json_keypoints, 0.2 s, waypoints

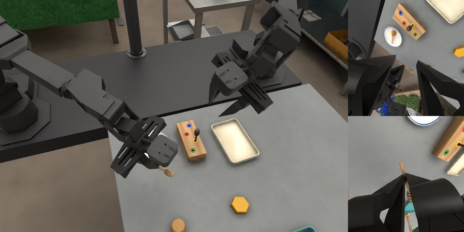R 443 -69 106, 15 34 -93, -61 77 18, 4. L 401 94 221, -12 -44 -89, 89 35 -29, 36. Camera 741 -117 647, -62 19 -76, 29 96 1
{"right": {"points": [425.1, -109.0, 217.6, 449.8, -77.7, 103.8, 435.4, -59.6, 108.1]}, "left": {"points": [415.0, 146.7, 327.7, 425.5, 103.4, 212.9, 375.6, 83.9, 229.3]}}

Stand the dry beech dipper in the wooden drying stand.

{"right": {"points": [420.5, -114.2, 225.3, 446.6, -71.9, 115.6, 432.9, -57.9, 119.6]}, "left": {"points": [422.5, 147.3, 328.2, 432.7, 97.3, 216.1, 380.9, 83.0, 231.7]}}
